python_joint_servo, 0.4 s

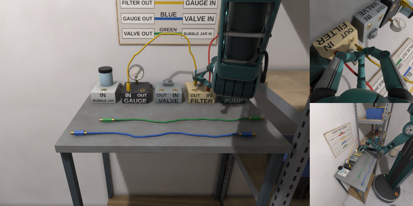R joints 65 24 85 13 -97 -62, 414 -402 105, 83 -5 -55, 55 5 83, 1, tips 0 1 146, 11 6 152, -11 7 152. Torso joints 765. Base. Camera -38 253 384, 66 -61 -45, -68 -73 0
arm.servo_j([1.135, 0.411, 1.483, 0.231, -1.701, -1.083])
arm.gripper.move(0.001)
arm.move_thumb(0.000, 0.001, 0.146)
arm.move_index(0.011, 0.006, 0.152)
arm.move_middle(-0.011, 0.007, 0.152)
torso.move(0.765)
base.move(0.000, 0.000, 0.000)

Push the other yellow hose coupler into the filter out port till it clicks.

arm.servo_j([1.153, 0.388, 1.453, 0.261, -1.636, -1.118])
arm.gripper.move(0.004)
arm.move_thumb(0.000, 0.005, 0.142)
arm.move_index(-0.011, -0.007, 0.136)
arm.move_middle(0.010, -0.006, 0.136)
